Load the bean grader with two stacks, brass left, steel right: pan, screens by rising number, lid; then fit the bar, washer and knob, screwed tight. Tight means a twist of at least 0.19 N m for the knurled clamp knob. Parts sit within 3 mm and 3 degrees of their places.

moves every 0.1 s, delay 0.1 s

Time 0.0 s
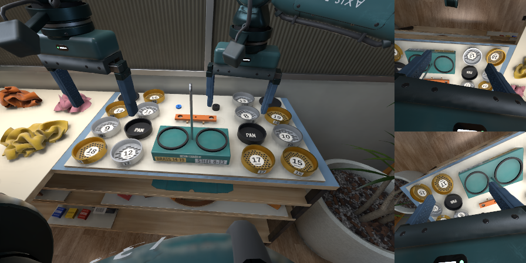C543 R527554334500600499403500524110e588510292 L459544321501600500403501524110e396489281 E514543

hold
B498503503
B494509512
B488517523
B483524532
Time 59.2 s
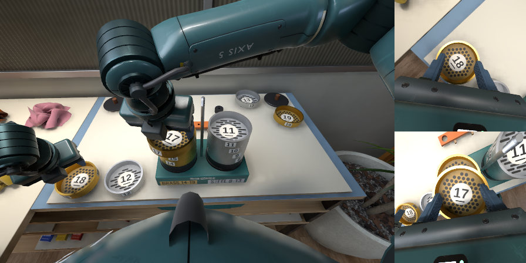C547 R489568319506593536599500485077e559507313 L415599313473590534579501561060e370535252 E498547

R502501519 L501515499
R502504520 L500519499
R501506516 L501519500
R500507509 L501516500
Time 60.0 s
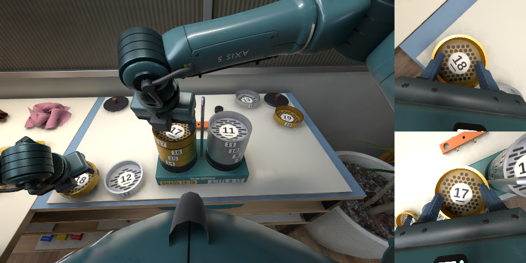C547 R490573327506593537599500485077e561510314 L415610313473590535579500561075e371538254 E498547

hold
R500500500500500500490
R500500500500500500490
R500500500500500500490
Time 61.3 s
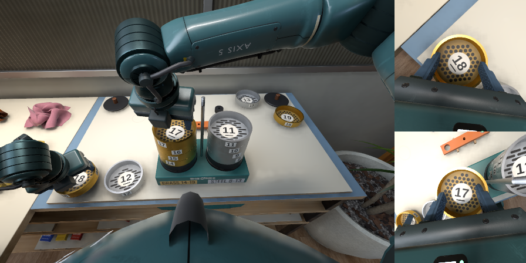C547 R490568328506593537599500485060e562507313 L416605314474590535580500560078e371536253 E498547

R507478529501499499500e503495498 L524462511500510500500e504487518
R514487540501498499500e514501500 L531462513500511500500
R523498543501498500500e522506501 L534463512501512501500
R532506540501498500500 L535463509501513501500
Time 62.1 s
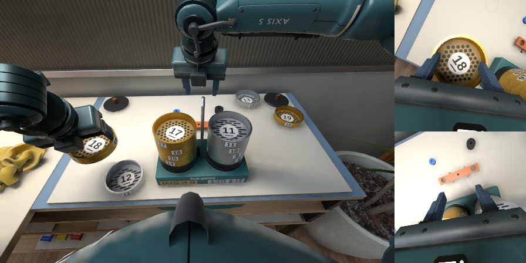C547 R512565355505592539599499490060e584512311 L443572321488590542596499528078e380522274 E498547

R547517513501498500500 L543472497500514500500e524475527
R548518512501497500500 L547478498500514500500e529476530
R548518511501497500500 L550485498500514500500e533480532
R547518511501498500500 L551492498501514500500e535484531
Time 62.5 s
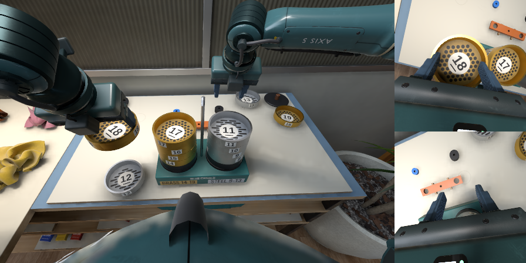C547 R533573360503592540600499494060e601518305 L463561319498590544600500506078e392512287 E498547

R547519511501498500500 L550499499501513500500
R547518512501498500500 L545503500500512500500
R547519514501498500500e524509481 L535505500500509499500
R546519516501498500500 L523504500500506499500
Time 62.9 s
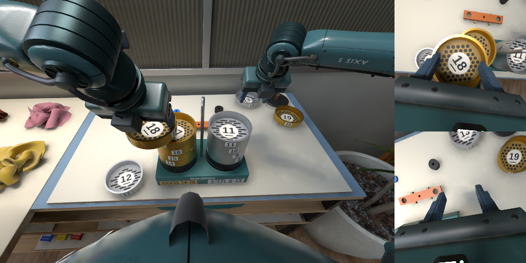C547 R554581365502591541600500497060e614523296 L484561319505590544599500487078e407509298 E498547

R546518517501498500500 L511502500
R546518517501498500500
R545518518
R544518518501499500500
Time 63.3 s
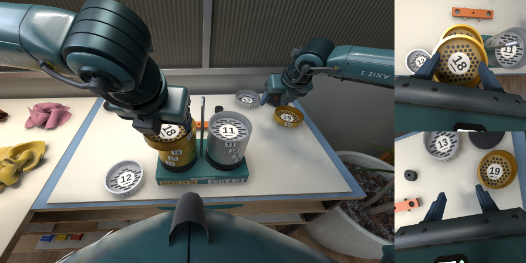C547 R574589373500591542600500500060e620529290 L488562319507590544599500484078e409509300 E498547

R544518518501498500500
R541517516501498500500
R532513511
R521508507
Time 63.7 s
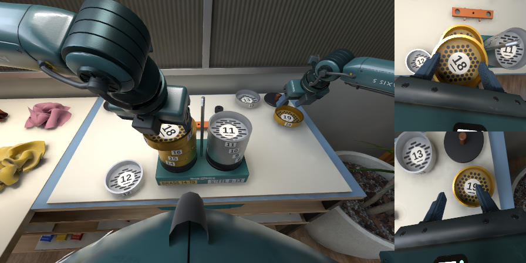C547 R593597379499590543600500502060e622533288 L488562319507590544599499484078e409509300 E498547

R510503504
R503501501
R500500500
hold
R500501500 L501500502
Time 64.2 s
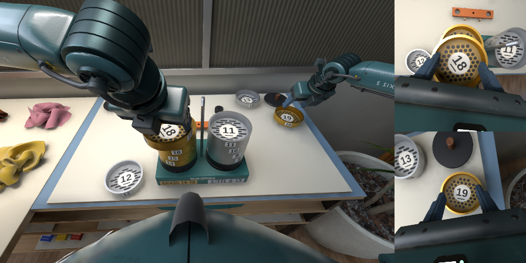C547 R597599381499590544600500502060e623534288 L488562319507590544599499484078e409509300 E498547

R499508500 L502501510
R499516500501499500500e498502501 L504502519
R500521500 L505505520
R500520501 L504507516
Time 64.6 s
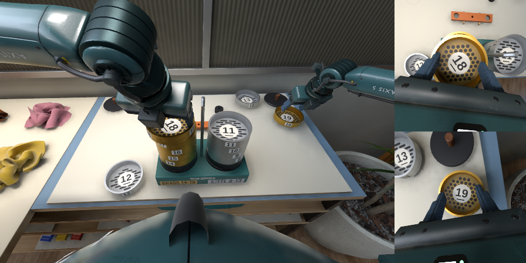C547 R597604381499590544600500503060e622535288 L490563326507590543599500484078e410511301 E498547

R499517500 L502508509
R500512500500500500521 L500508504
R500508500 L500506500
L500503499
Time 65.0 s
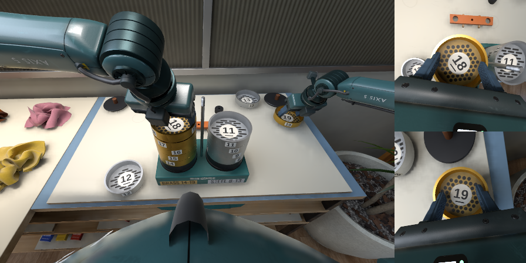C547 R597610381499590544600500503070e621537289 L490566328507590543599500484078e411513302 E498547

hold
R501500500
L500500500500500500490
L500500500500500500490
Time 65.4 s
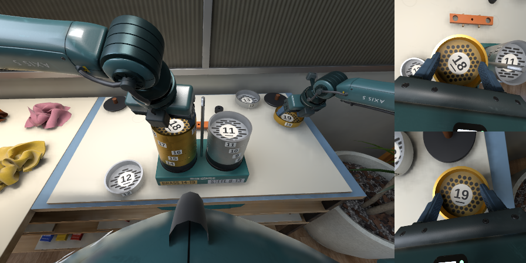C547 R596611381499590544600500503077e621537289 L490567328508590543599499484075e411514302 E498547

L500500500500500500490
L500500500500500500492
hold
hold
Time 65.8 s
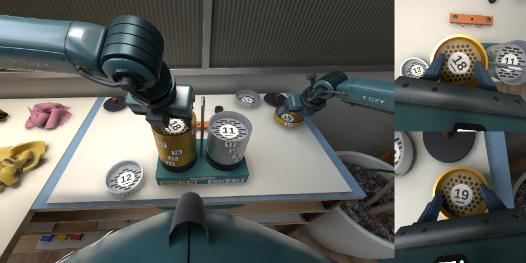C547 R597611381499590544600500503077e621537289 L490567328508590543599499484060e411514302 E498547

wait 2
R500492500 L500491500
R498482499 L499482500
R488471496 L491477497500499501500
R479466493500501500500 L481477494499498501500e485488486
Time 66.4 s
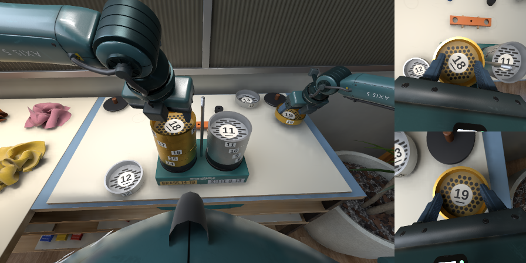C547 R595604380499590544600500503077e622535288 L488560327507590543599500485060e409511301 E498547

R469464490500502499500 L466484489498497501500e471493478
R463466488500502500500 L453493485497496501500
R459469487500502500500 L449507484496496501500
R458471487e491485509 L452520485496496501500
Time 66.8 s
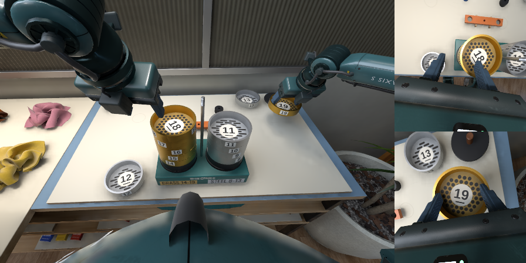C547 R579589376500590544600499500077e621529289 L471557322504592540599500490060e394512289 E498547

R457473487500502500500e488482511 L460534487496495501500
R456474487 L469544490496495500500
R456475487500502500500 L477551493495495500500
R455475487500502500500 L483553494496496500500
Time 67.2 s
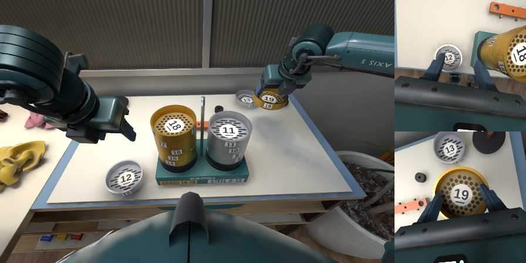C547 R560577370502590545600499497077e615522295 L456575317501594534600500497060e383523280 E498547

R455477487499502500500 L487552494497496500500e492523493
R455477487500502500500 L489549494497496500500e495519495
R455478486500502500500 L492538495497497500500e497515497
R454478486 L494526497e499510498
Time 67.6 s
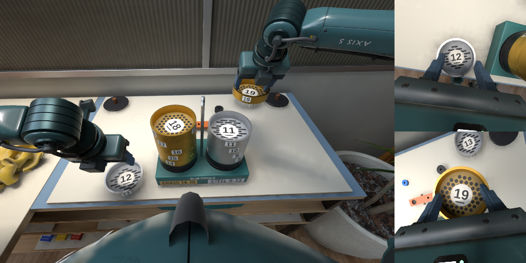C547 R540567364504590544600499494077e604515302 L451596315499596530600500502060e380532277 E498547

R454480485500502500500 L497513499500499500500
R454482484
R454484482500502501500
R454484480500502501500
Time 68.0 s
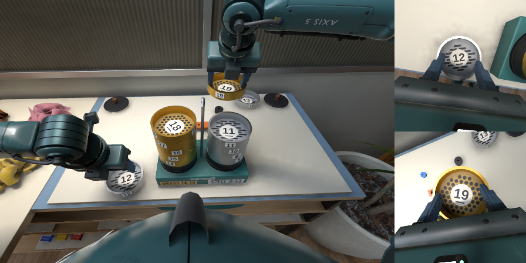C547 R520560357504590544600499491077e589510308 L450600315499596530600500503060e380534277 E498547

R455486478500502500500
R456489476500502500500e460485504
R457492473500502500500
R460494469
